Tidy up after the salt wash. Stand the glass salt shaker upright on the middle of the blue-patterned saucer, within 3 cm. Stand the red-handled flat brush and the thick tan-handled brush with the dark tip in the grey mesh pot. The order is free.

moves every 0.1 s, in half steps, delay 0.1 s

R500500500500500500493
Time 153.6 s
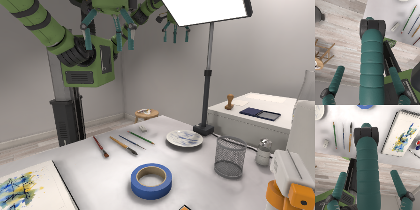C516 R474497362500600500495500400102e405452361 L523484468500600500496500400102e476443517

R500516500 L501500502
R501540502500502500482 L499500504
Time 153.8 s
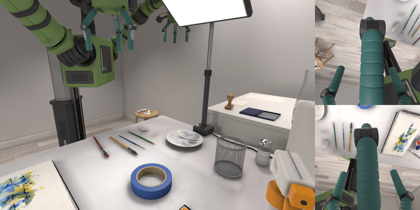C516 R474498361500600500495500400095e405453361 L523484468500600500496500400102e476443517

R499576504500506500500 L497500509
R500604508500510500482 L493500512
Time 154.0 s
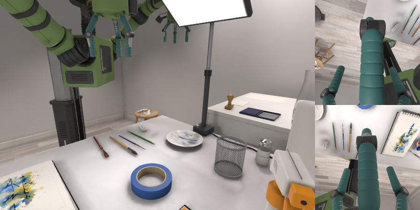C516 R474503362500600500494500400083e405455360 L523484468500600500496500400102e476443518

R498630513500514500500e499530482 L491500517
R497646520500520500483 L490500522
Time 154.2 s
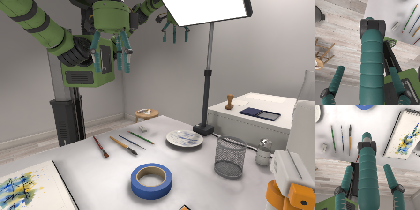C516 R474514363500600500490500400068e404458358 L522484470500600500496500400102e476442520

R498652528500526500500 L489500526
R499654538500530500488 L490500528
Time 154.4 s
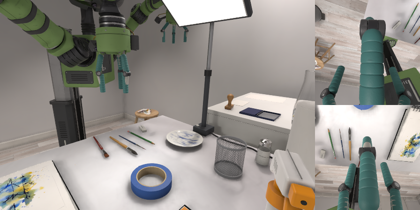C516 R474525364500600500485500401056e405459357 L521484471500600500496500400102e475441521

R497650547500536500500 L489500526
R494646558499542498494 L489500526
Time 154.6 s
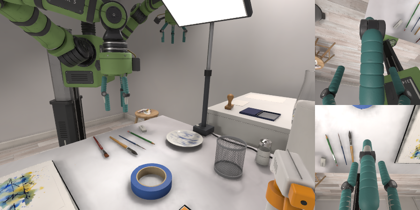C516 R474542369499600500473499404046e409463354 L520484474500600500496500400102e474440525

R495636566499550498500 L488500524
R494626577501554498500 L490498524
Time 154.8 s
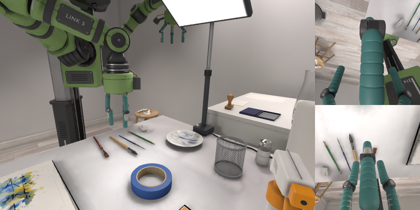C516 R473555374499600499460499408041e415467352 L519484476500600500496500400102e473439528

R495604576502554499500 L493498519
R496580570502550499500 L495500512
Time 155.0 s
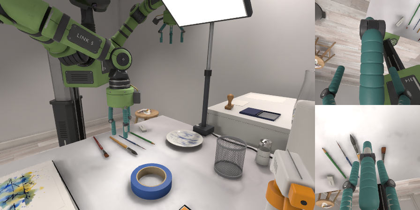C516 R473563379500600500448500414041e417471350 L519484478500600500496500400102e473439529

R497556555499542498500
R498538542499532498500 L499500502
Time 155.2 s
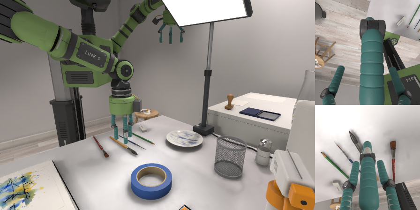C516 R472569386499600500436500423041e421481347 L518484479500600500496500400102e473439531

R498524528499520498500
R498510513500510500500
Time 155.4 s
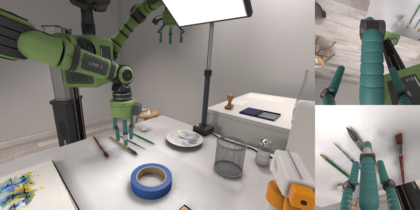C516 R472573390500600500428500430041e423493346 L518484479500600500496500400102e473439531

R499504504
R500500500
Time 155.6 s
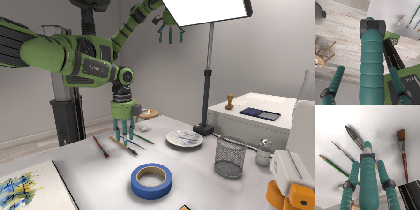C516 R472574390500600500427500431041e423495345 L518484479500600500496500400102e473439531

hold
hold
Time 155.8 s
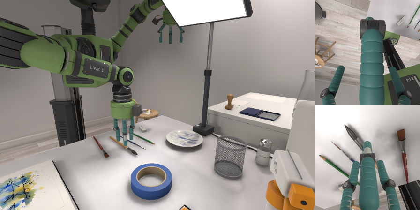C516 R472574390500600500427500431041e423495345 L518484479500600500496500400102e473439531

R500508500
R500522500
R501536502
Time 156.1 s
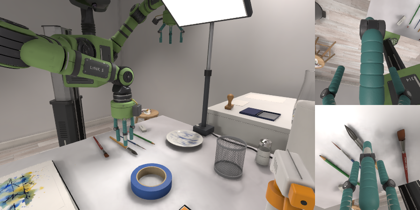C516 R472574390500600500427500431041e423495345 L518484479500600500496500400102e473439531

R500542500
R501538502
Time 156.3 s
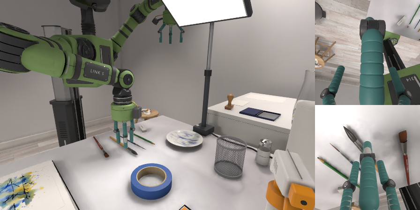C516 R472578390500600500427500431041e422501346 L518484479500600500496500400102e473439531

R500530500
R501518502
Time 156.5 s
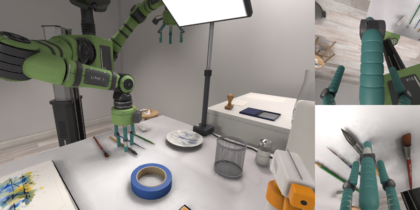C516 R472580390500600500427500431041e422502346 L518484479500600500496500400102e473439531

R500508500
hold
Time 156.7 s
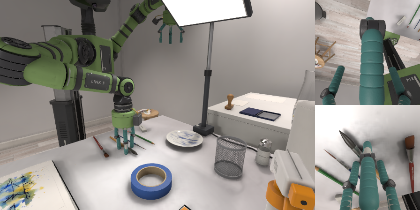C516 R472582390500600500427500431041e422505346 L518484479500600500496500400102e473439531

R500504500500500500490
R500504500500500500460
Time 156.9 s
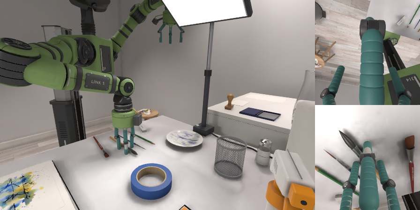C516 R472582390500600500428500431041e422505346 L518484479500600500496500400102e473439531

hold
hold
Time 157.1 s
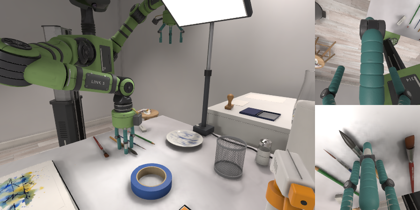C516 R472582391500600500428500431020e422505346 L518484479500600500496500400102e473439531

hold
R501484498
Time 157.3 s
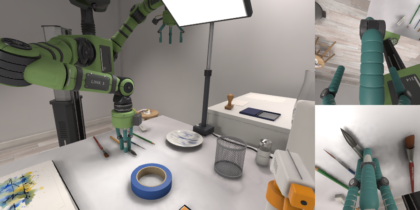C516 R472582391500600500428500431017e422505346 L518484479500600500496500400102e473439531

R501454498
R502426499
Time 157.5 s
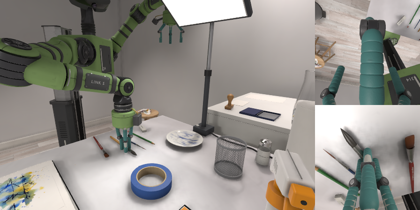C516 R472581390500600500428500431017e422502346 L518484479500600500496500400102e473439531

R501416502
R501434502
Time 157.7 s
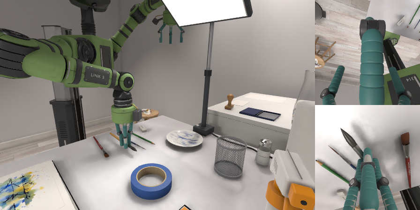C516 R472574390500600500428500431017e423494345 L518484479500600500496500400102e473439531

R500464500
hold
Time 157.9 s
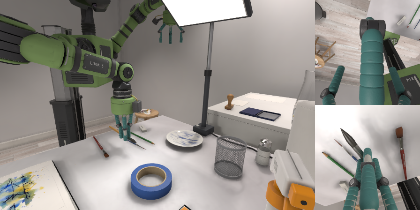C516 R472569391500600500428500431017e423491346 L518484479500600500496500400102e473439531

hold
hold
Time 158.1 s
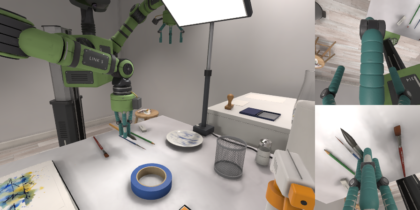C516 R472568390500600500428500431017e422490346 L518484479500600500496500400102e473439531

R502498499
R517484493496500495500
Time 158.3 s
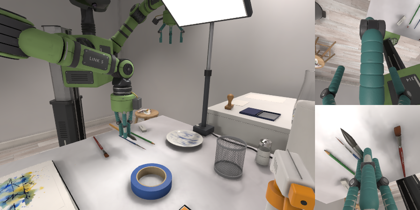C516 R472568390500600500428500431017e422490346 L518484479500600500496500400102e473439531

R539466484491500490500
R563448473485500484500
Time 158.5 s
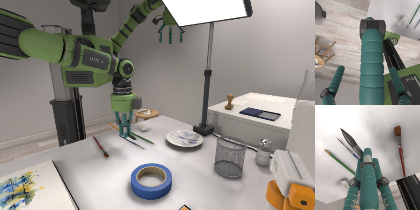C516 R473567390501600499428500431017e422490346 L518484479500600500496500400102e473439531

R580436466482500480500
R596426457477500478500
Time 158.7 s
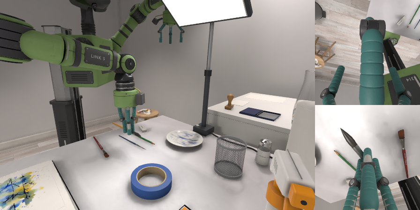C516 R479561387506600494428501431017e423499346 L518484479500600500496500400102e473439531

R609420451474498474500
R620418448469498472500e585570527
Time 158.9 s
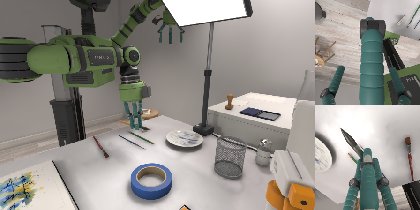C516 R488555384513598488428501431017e429512348 L518484479500600500496500400102e473439531

R626418448468498468500e581512520
R630422447467498466500e573484516
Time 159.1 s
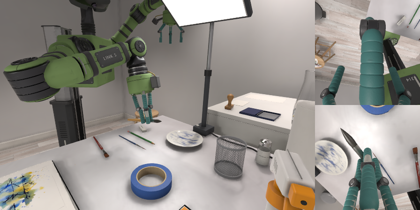C516 R498548379522595479428501430017e436515350 L518484479500600500496500400102e473439531

R634426444467498466500e568488518
R637434441465498467500e565502522
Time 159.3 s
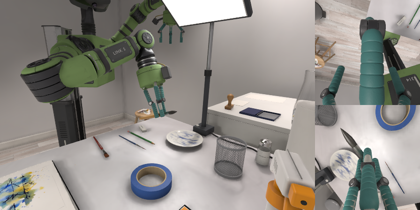C516 R507542375528592472429501430017e439514350 L518484479500600500496500400102e473439531

R639442440465498465500e565510529
R641450440465498465500e558510529
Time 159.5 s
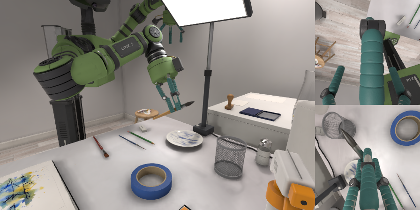C516 R522535369539584462429501429017e449514354 L518484479500600500496500400102e473439531

R641456440464498463500e552508528
R639464442465498465500e551510531
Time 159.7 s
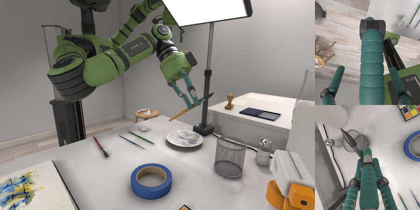C516 R534531364547575454429501429017e454515356 L518484479500600500496500400102e473439531

R632474444465496467500e546520534
R612484454469496472500e539522532
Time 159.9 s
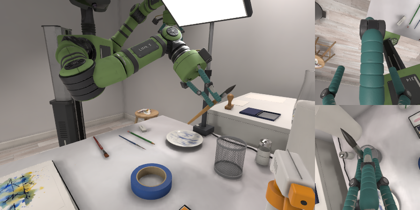C516 R546527358555564447430501429017e458516359 L518484479500600500496500400102e473439531

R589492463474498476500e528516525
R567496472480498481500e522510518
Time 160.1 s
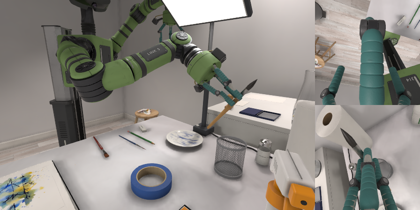C516 R556526354560555442430500428017e462518362 L518484479500600500496500400102e473439531

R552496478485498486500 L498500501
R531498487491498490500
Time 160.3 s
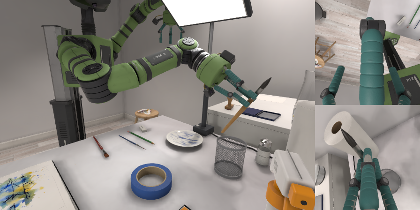C516 R562526352563548439430500428017e464519364 L518484479500600500496500400102e473439531

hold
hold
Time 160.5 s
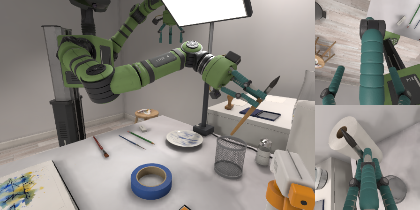C516 R564526351564545438431500428016e464519364 L518484479500600500496500400102e473439531

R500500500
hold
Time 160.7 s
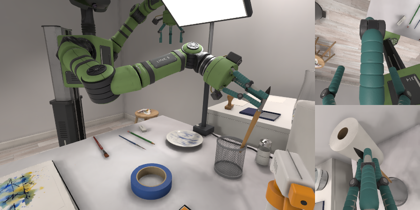C516 R565526351565544438431500428016e464519364 L518484479500600500496500400102e473439531

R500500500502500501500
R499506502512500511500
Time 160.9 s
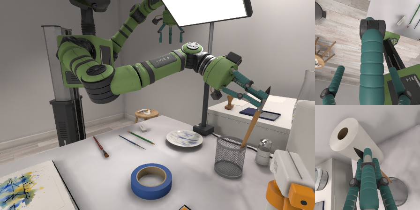C516 R565526351565544438431500428016e464519364 L518484479500600500496500400102e473439531

R497518505523502522500
R493546511527502528500
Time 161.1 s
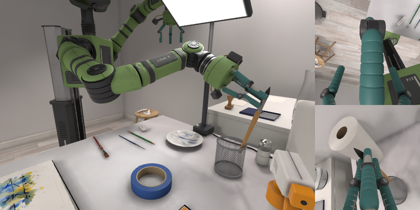C516 R564526351563549439431500428016e464519364 L518484479500600500496500400102e473439531

R487574514523502522500
R484594515514500513500
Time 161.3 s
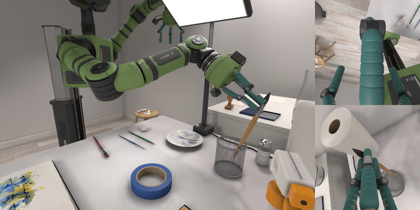C516 R563532352557561445430500428002e467518366 L518484479500600500496500400102e473439531

R485598513
R487586512502500501500
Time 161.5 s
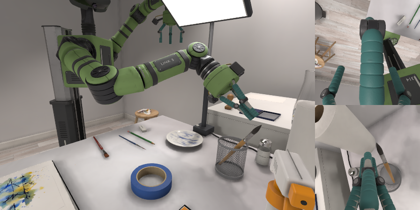C516 R562541353556564447430501429002e465522366 L518484479500600500496500400102e473439531

R492554509
R497524505
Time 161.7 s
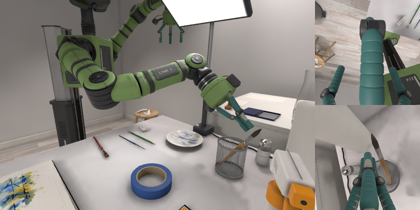C516 R561548354555564447430501429002e463525366 L518484479500600500496500400102e473439531

hold
hold
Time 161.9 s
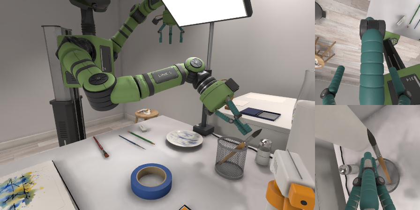C516 R561548354555564447430501429002e463525366 L518484479500600500496500400102e473439531

R490484509500500500510
R483470522502500499532
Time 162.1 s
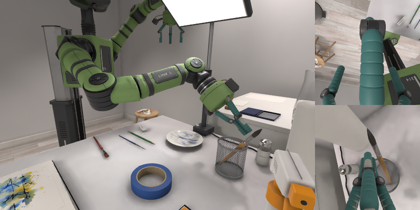C516 R561548355555564447430501429002e463525366 L518484479500600500496500400102e473439531

R491460547515496502500
R509466564530494504540
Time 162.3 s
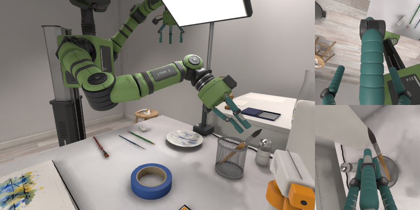C516 R559544358556565448430503428034e463524366 L518484479500600500496500400102e473439531

R544496572547490505536
R570530569554488505534
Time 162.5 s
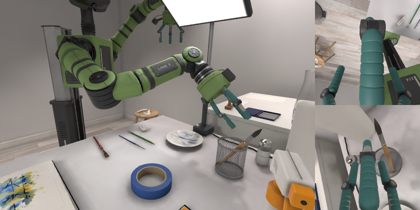C516 R562542364556572459432511427068e467523368 L518484479500600500496500400102e473439531

R577556556547490505500
R565560543537492504500
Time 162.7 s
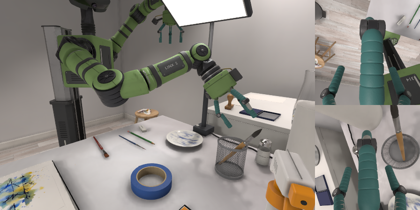C516 R569547370556578473434522428080e472523373 L518484479500600500496500400102e473439531

R542552529521494502500
R525536515513496500500
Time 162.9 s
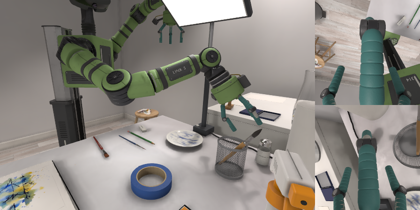C516 R574552373555581481435527429080e475524377 L518484479500600500496500400102e473439531

R511520507
R505510503502500499500
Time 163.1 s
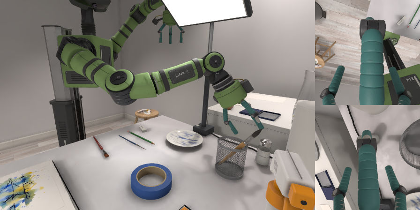C516 R575554374555582483436529429080e476524378 L518484479500600500496500400102e473439531

hold
hold
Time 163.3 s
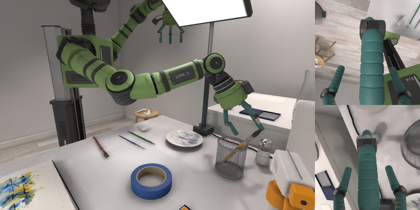C516 R575554374556581483436529429080e476524378 L518484479500600500496500400102e473439531

hold
R509514495
R521532492
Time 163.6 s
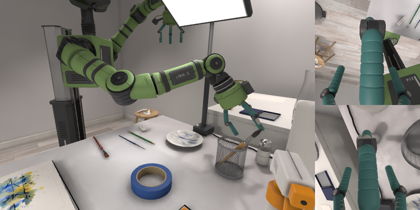C516 R575554374556581483436529429080e476524379 L518484479500600500496500400102e473439531

R534552488
R542560488
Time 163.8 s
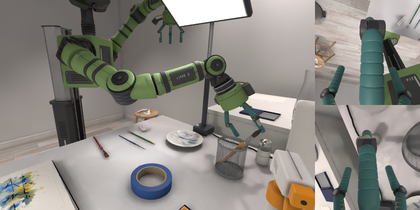C516 R577558373555582483436529429080e477524381 L518484479500600500496500400102e473439531

R542558488
R539552491
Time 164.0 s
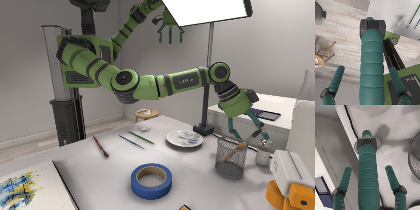C516 R581563372555582483436529429080e481523385 L518484479500600500496500400102e473439531

R529540492
R519528494499500498460
